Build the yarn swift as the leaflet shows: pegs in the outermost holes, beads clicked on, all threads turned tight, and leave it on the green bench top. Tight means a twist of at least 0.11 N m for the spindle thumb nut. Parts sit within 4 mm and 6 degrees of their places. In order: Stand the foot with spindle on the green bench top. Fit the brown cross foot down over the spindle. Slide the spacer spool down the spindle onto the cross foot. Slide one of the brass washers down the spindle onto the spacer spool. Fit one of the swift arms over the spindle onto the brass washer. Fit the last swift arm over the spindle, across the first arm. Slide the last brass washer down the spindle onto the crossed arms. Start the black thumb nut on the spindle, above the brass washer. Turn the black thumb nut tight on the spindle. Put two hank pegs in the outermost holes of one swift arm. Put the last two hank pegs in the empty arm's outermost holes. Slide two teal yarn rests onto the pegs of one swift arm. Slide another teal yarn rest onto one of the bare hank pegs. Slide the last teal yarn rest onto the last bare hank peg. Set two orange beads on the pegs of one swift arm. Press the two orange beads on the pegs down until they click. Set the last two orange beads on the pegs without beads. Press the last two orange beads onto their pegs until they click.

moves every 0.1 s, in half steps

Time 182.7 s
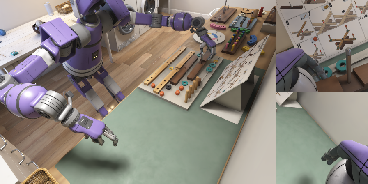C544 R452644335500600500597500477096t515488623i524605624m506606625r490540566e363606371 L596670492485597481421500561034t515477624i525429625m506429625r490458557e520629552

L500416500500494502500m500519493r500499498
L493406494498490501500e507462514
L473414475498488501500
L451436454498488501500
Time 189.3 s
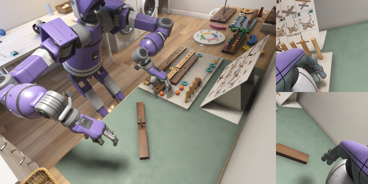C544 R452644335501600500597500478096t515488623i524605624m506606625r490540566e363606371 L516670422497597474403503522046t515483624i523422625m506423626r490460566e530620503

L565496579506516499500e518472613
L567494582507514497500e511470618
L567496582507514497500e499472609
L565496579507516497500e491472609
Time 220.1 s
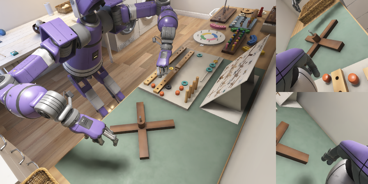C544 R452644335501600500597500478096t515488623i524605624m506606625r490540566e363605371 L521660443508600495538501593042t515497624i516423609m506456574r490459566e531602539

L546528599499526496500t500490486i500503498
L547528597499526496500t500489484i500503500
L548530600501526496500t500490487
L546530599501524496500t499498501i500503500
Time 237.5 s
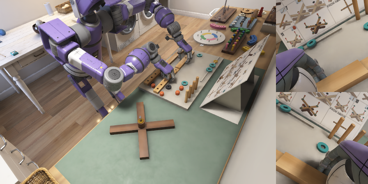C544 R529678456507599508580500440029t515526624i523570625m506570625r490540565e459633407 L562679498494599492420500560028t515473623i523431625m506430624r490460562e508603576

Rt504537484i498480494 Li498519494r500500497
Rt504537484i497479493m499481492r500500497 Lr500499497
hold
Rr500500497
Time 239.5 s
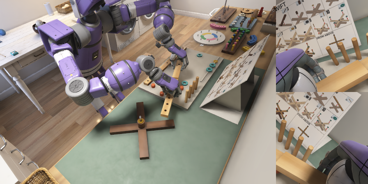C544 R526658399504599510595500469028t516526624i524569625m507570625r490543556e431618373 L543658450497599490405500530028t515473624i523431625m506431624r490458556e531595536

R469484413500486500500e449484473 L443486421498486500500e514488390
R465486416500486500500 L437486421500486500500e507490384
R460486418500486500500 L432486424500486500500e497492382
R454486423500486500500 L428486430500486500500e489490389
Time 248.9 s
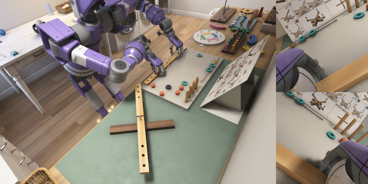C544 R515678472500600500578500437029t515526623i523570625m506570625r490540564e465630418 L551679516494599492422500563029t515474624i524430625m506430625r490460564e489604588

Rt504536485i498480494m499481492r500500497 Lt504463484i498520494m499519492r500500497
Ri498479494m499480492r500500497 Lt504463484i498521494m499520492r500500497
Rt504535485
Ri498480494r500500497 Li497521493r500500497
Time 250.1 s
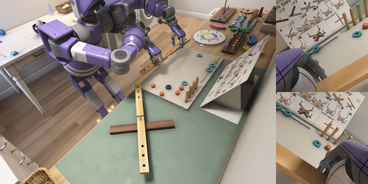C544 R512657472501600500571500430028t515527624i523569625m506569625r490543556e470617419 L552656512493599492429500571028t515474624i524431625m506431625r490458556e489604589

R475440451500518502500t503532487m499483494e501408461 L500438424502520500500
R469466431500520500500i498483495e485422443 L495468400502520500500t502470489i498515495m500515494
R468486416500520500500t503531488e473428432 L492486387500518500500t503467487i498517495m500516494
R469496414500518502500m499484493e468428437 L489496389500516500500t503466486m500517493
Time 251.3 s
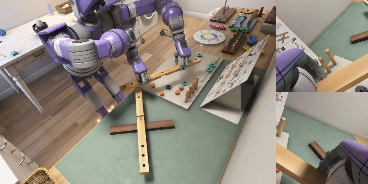C544 R491650420501600500540500408028t515526624i524569625m507569625r490543556e445581383 L543650442490599496460499592028t515474624i523431625m506431625r489457556e529596544

R457500422500514500500e433500453 L468500394500514500500
R456500424500516500500e432502457 L465500395498516500500
R452500425500516502500e427500460 L461500396499516498500t503469489m499515495
R450500424500516500500e420502463 L459498396499516498500
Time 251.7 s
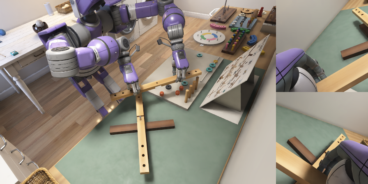C544 R481650403500600500529500404028t515526624i524569625m507569625r490543556e430582373 L536650420490600498471500596028t515474624i523431625m506431625r489457556e533596522

R450498426500516500500e418504466 L457498397500516500500
R447498428500514500500e418506474 L455500397500516500500
R447500428498514501500e415506476 L453500396498516500500t502471490
R448500426498516501500e418508483 L453498396498516500500
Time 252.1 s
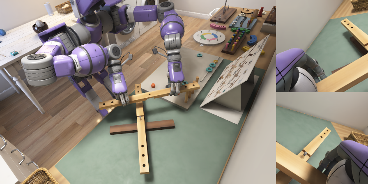C544 R471650389500600500519500402028t516526624i524569625m507569625r490543556e411583367 L527650400490599499482499598028t515474624i523431625m506431625r489457556e531596499

R449500428500516500500 L454500399500514500500
R451500431500516500500 L456500401500514500500t502472490i499514496m500514494
R455500438498514500500 L459500414498514500500
R466500453498510500500 L469498433498510500500
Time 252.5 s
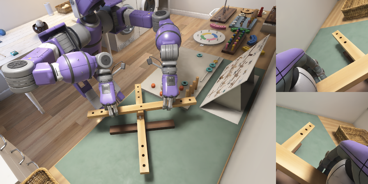C544 R460650373500600500507500400028t515526624i524569625m507569625r490543556e394586364 L516650377489599500493499600028t515474624i523431625m506431625r489457556e523599478

R483498475 L484500463t502471490
R496498493
L501500502
hold
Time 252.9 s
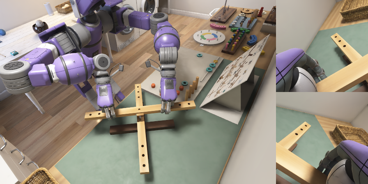C544 R458650371500600500506500400028t515526624i524569625m507569625r490543556e390587365 L515650374489599500494500600028t515474624i523431625m506431625r489457556e520600473

hold
hold
R500512500 L500510500500502498500e499498498
R500524498502500500500 L500522498e497504495
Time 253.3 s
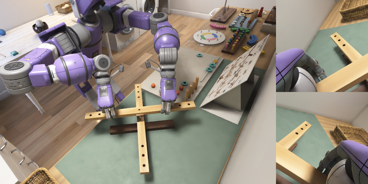C544 R458652371500600500506500400028t515526624i524569625m507569625r490543556e390588364 L515652374490600500495500600028t515474624i523431625m506431625r489457556e520600473

R499528498 L499526498e497510495
R498526500 L499526498502500500500
R500528500500500498500 L498526500
R500530500 L500530500
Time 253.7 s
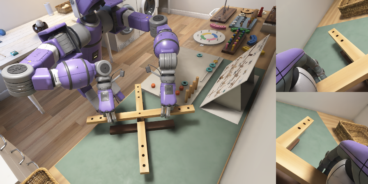C544 R458658371501600501505501400028t515526624i524569625m507569625r490543556e391590364 L515658374490599501495499600028t515474624i523431625m506431625r489457556e519603472

R500524500 L500524500
R500520500t504530489e506502499 L500520500
R500520500500500500500e508500500 L500520500
R500522500 L500522500
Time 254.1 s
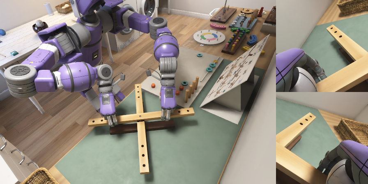C544 R458663371501600501505501400028t516526624i524569625m507569625r490543556e392591364 L515663374490599501495499600028t515474624i523431625m506431625r489457556e518606471

R500522500 L498524501
R500520500 L500520500
R500512500 L500514500
R500504500
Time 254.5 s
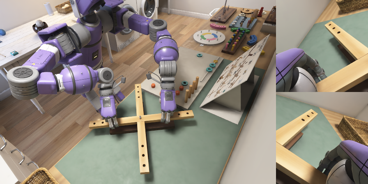C544 R458667371501600501505501400028t516526624i524569625m507569625r490543556e393593364 L515666374490599501495499600028t515474624i523431625m506431625r489457556e518608471

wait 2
Rt502516495i499492498m499492497 Lt501485496i499507498m500507497
Rt499500500i500499500m500499500 Lt501500500i500501500m500501500
Rt500499500i500501500m500501500 Lt500501500i500499500m500499500
Rt500499500i500502500m500502500 Lt500501500i500498500m500499500
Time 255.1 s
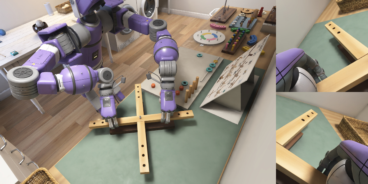C544 R458667371501600501505501400031t516523624i524570625m507570625r490543556e393593364 L515666374490599501495499600031t515477625i523430625m506430625r489457556e518608471

Rt500499500i500503500m500503500 Lt500501500i500498500m500498500
Rt500498500i500503500m500503500 Lt500502500i500497500m500497500
Rt500492500i500507500m500506500r500499504 Lt500508500i500493500m500493500r500501504
Rt500494500i500505500m500504500r500498506 Lt500506500i500495500m500494500r501502506
Ri500502500r500497507 Lt500504500m500497500r501503507
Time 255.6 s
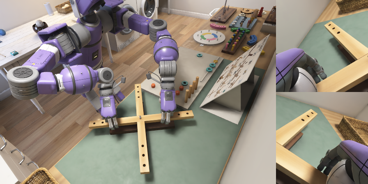C544 R458667371501600501505501400041t516519624i524576625m507575625r490542558e393593364 L515666374490599501495499600041t515481625i523425625m506425625r489458558e518608471

Rr500499505 Lr500501506
R502490500r500500504 L500490500r500500504
R501470502r500500503 L500472500r500500503
R516462512500494500500i500501500m500501500 L503456505500498500500
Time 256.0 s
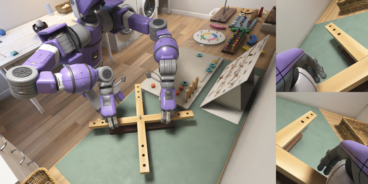C544 R458664371501600501505501400045t515517624i524576625m507576625r490540565e392592364 L515664374490599501495499600045t515483625i523423625m506423625r490460565e518607471

R543470527500482500500 L508446510500490498500r500500501e513458515
R570480541500472502500e563478503 L524456528500484498500t500499500e523458532
R585484549500466500500e579476506 L545476554500480498500e536472556
R592484555500462500500e580480511 L561492572500478500500e541480571
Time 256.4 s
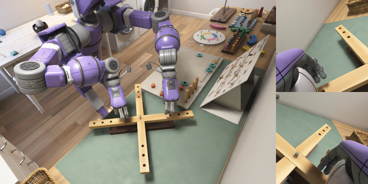C544 R469659377500600501521501402046t515517624i524577625m507577625r490540566e404588364 L519655378491600500486499599045t515483625i523423625m506423625r490460566e523599479

R591486557500462500500e580486517 L562496576500476500500
R592488561500460500500e576488518 L564496577502476499500
R588494562500460500500e573496521 L564496577502476499500
R583498565500462498500e570498525 L564494575500476498500
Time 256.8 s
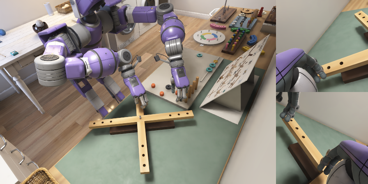C544 R491656392499600501551501414046t515517624i524577625m507577625r490540566e421585369 L534654397492600498466499594044t515483625i523423625m506423625r490460566e530596495

R578504570500462498500e566502526 L562496574500476498500
R575510573500460498500e565502530 L562498576502476499500
R570516576500462500500 L562498576502478499500
R567520580499462498500 L556496567500480498500
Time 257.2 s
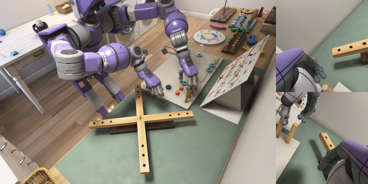C544 R506658405499600501571501430046t515517624i524577625m507577625r490540566e436586375 L546653411494600498452499588044t515483625i523423625m506423625r490460566e533595510

R565524583499460498500e563518540 L545496554500484500500
R562526585500462498500e558520541 L527498533502490500500
R562528585500462498500e557522544 L513500513
R554526577500466500500e549522543
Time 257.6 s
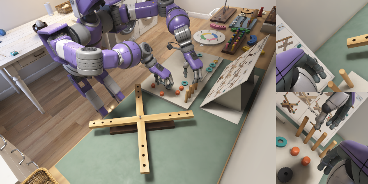C544 R520663424500600500588500453046t515517624i524577625m507577625r490540566e450590385 L554652421494600497443499582044t515483625i523423625m506423625r490460566e533594516

R545524562500472500500e539520536
R530514540500482498500e522512522
R512506517 L498500500
hold
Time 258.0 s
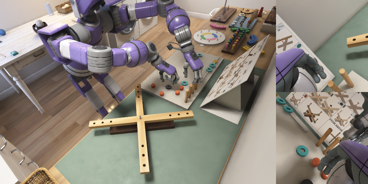C544 R528667436500600499595500470046t515517624i524577625m507577625r490540566e456593391 L554653421495600498443499582044t515483625i523423625m506423625r490460566e533594516

hold
hold
Lt500501500i500499500m500501500
Lt500507501i498492502m499509497
Lt500517501i495481501m499525480
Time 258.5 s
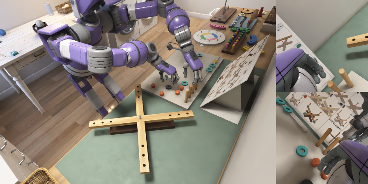C544 R528667435500600500595500469046t515517624i524577625m507577625r490540566e456593390 L554653421494600498443499582046t515484625i523421626m506426625r490460566e533594516

R498500500500498500500 Lt500525499i493478499m500531459
Lt501523498i494480497m500521459
R500500500 Li496488497m501509473
Lm501501488
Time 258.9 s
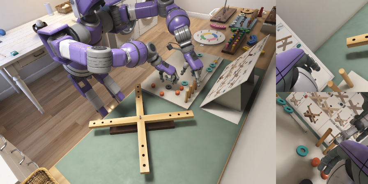C544 R528667435500600500595500470046t515517624i524577625m507577625r490540566e455593390 L554653421494600498443499582071t515511623i516395624m506456580r490460566e534594516

Lm501501494
Lm500500496
R501510502 L510502511500496500500t500491501i500505501
R502528509502500500500 L526508531500488498500t500485502i500511502
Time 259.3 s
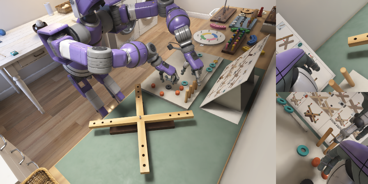C544 R528668436500600500595500470046t515517624i524577625m507577625r490540566e456594390 L556653422495600498442499581066t516507624i515397625m506456575r490460566e534594517

R502540511 L543514553500482498500t500485499i500511501
R503546507 L558518569500478498500t500488493i500512497e499506549
R501542502e506522508 L565520579500474500500t500489486i500512490e498504551
R500530500 L567520582502472499500t500489484i500513484e495508548
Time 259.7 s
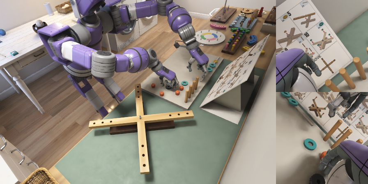C544 R529677437500600500595500470046t515517624i524577625m507577625r490540566e457600392 L568657438496600497428499570039t516489615i515415619m506456575r490460566e533596527

R500514500t500506500i500495500m500494500 L567518582502472499500t501490488i501511485e494508544
Rt500511500i500489500m500489500 L567524582502472499500t500494494i501509491e492508543
Rt499512500i500488500m500488500 L567520580500474498500i501504497e494508534
R500500500t500504500i499498500m500498500 L567522582502472499500t500498500i500501500e492512533
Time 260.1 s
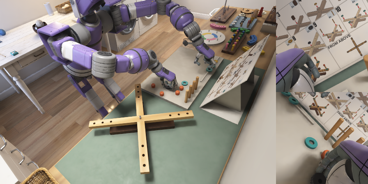C544 R528679437500600501595500470029t515525625i524568626m507568626r490540566e458601392 L583662455497600498415499553026t516482607i516425607m506456575r490460566e532598536

Rt500509498i499498499m499497498r500500498 L567522582502472499500t500496499i500502499m500500499r500500499e494510525
Rt502516496i499495498m499495497r500500497 L567520582502472499500t500498500i500501500r501500500e495508519
Rt502515496i499492498m499492497 L569520582500472498500i500503499r500500499e496506516
Rt501515496i499491498m500491497r500500497 L569520582501472496500t501496499i501506499m500500497r500500498
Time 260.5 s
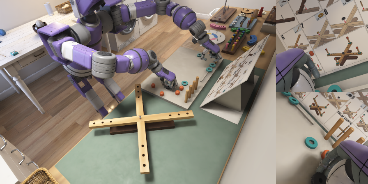C544 R528679437500600501595500470027t515527624i524569625m506569625r490540563e458601392 L596666471498600498407499537023t516479606i517427607m506456574r491460566e530600540

Rr500500497 L567520580503474497500t500501500i500501500m500500501r499500500
Rm500492498 L567522582502474499500t500501500i499498501m500500501r500500501
Rt501515496r500501497 L559520572500476498500i499496501
L548516559502480499500
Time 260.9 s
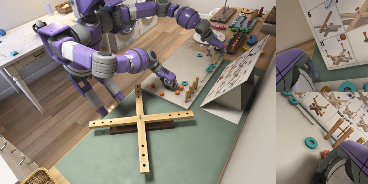C544 R528679437500600500595500470026t515527624i524568625m506568625r490540560e458601392 L610670488500600499402500518023t516479606i517427607m506456574r490460566e530603541

L530508536502486499500
Rr500501497 L513504513
hold
L500500500
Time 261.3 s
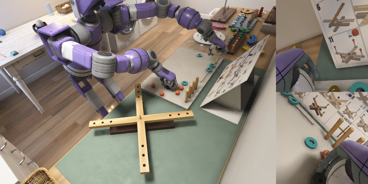C544 R528679437500600500595500470026t515527624i524568625m506568625r490542556e458601392 L614671493500600500401500512024t516480606i516426607m506456574r490460566e531604539

Rr500501499
L500508498
L500524492
L499538487
L498544489e502512482
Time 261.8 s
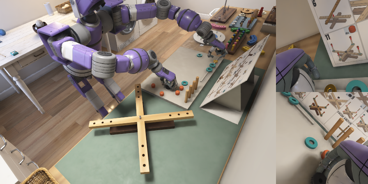C544 R528679437500600500595500470026t515527624i524568625m506568625r490543556e458601392 L614676491500600500401500512024t516480606i516426607m506456574r490460566e531606537

L499538496
L500526500
L500516500
hold
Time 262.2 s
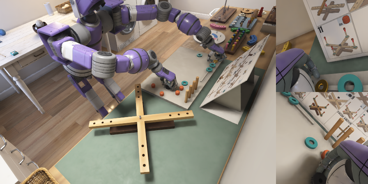C544 R528679437500600500595500470026t515527624i524568625m506568625r490543556e458601392 L614682491500600500401500512024t516480606i516426607m506456574r490460566e531608535

hold
Lt500497500i500503500
Lt501495500i501505500
hold
Li501505500
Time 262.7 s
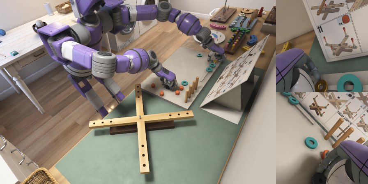C544 R528679437500600500595500470026t515527624i524568625m506568625r490543556e458601392 L614682491500600500401500512018t517476606i517430607m506456574r490460566e531608535

Lt500498500i500505500
Li500505500
Lt500498500i500505500
Lt501497500i501505500
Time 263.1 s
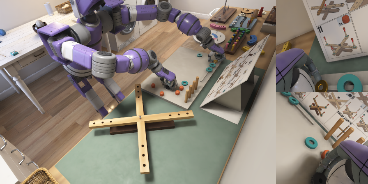C544 R528679437500600500595500470026t515527624i524568625m506568625r490543556e458601392 L614682491500600500401500512013t517474606i517435608m506456574r490460566e531608535

Lt500500499i500501500
Lt500498499i500502499m500500498r500500498
Li500503498m500500497r500500497
Lt501496499i501504498m500500497
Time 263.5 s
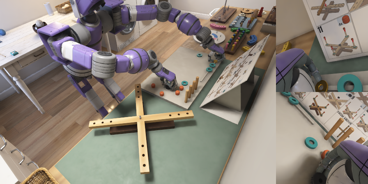C544 R528679437500600500595500470026t515527624i524568625m506568625r490543556e458601392 L614682491500600500401500512012t517473606i518436608m506456573r490460565e531608535

Lt500496499i501505498m500500497r500500497
L500502500m500500497r500500497
Lm500500497
R500496500 L500498500500502500500m500500497r500500497
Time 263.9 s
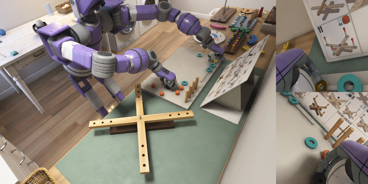C544 R528679437500600500595500470026t515527624i524568625m506568625r490543556e458601392 L614682491501600500401500512011t517472607i518436608m506456569r490460561e531608535

R500482500500496500500 L500480500
R500462500500492500500 L500456498500504500500m500500497r500499498
R499446496500480500500 L495426495500510500500
R494438492500468500500 L485410486500516500500
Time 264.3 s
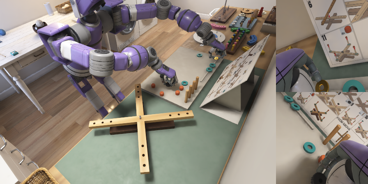C544 R528671437500600500598500478026t515527624i524568625m506568625r490543556e456596390 L613673490501600500401501517010t517472607i518437607m506456565r490459558e531604538

R484452480500464500500e463458466 L461432464500520502500m500499499r500499499e494468525
R477470468500462500500 L440460442500524502500e493474521
R467482455500462500500 L428480431500522500500e494482515
R461486448500462500500 L422488424500522500500
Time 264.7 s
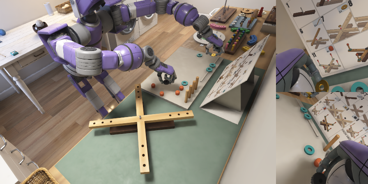C544 R525664432500600500600500502026t515527624i524568625m506568625r490543556e446589382 L604663482500600500405500531011t517472607i518437607m506455564r490458557e529599543

R458488445500462502500 L418492423501520502500
R460488443500460502500 L420492423500520502500
R460488445500460500500 L422490424500520502500
R460488445500462500500 L418490423500522502500e508492475
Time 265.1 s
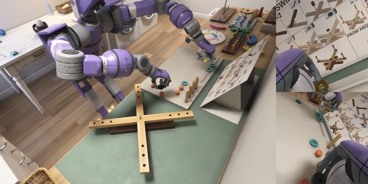C544 R515661418500600500594500534026t515527624i524568625m506568625r490543556e432586373 L584660463500600500411500546011t517472607i518437607m506455564r490458557e530598541

R460488445500462500500 L420490423500520500500e506486473
R460488445500460500500 L420490423500520500500e508488465
R462488446500460500500 L421492426501520502500e510494459
R459492447500460502500 L421496426501520502500e509494453
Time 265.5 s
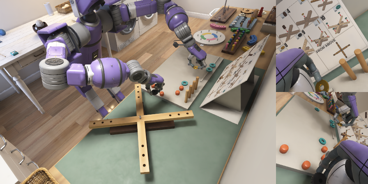C544 R506659407501600500581499559026t515527624i524568625m506568625r490543556e420591367 L567659447500600501420499559011t517472607i518437607m506455564r490458557e532596534

R459486447500460502500 L420488423500522500500
R460486445500460500500t500515495 L418490423500522500500
R458490445500460500500 L420494423500520502500t500497497i500503499
R460488445500460502500 L422490424500520502500e503492437
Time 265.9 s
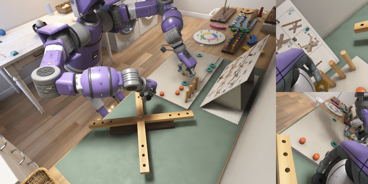C544 R498656396501600501563499578026t515527624i524568625m506568625r490543556e413596365 L551657432500600501429499570011t517472607i518437607m506455564r490458557e533595522

R461490448500462502500 L421490426500520500500e499486434
R460488445498462500500 L419490425500520500500e495486427
R460486445498460500500 L420488423500520500500
R460488445500460502500 L418490423500522502500
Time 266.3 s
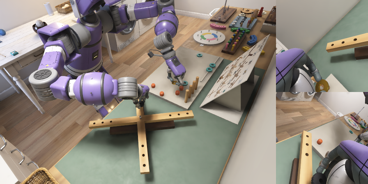C544 R488653383501600501534499594026t514527623i524568625m506568625r490543556e411598364 L531654413500600501442499581011t517471607i518436608m506455564r490458557e532592506

R462490446500462502500e508494502 L421492426500520502500
R462488446500462502500e512490503 L421490426500520500500
R462488446498462501500e512494503 L421490426500520500500
R461488448498462500500t502515496e510496502 L420490423500520500500
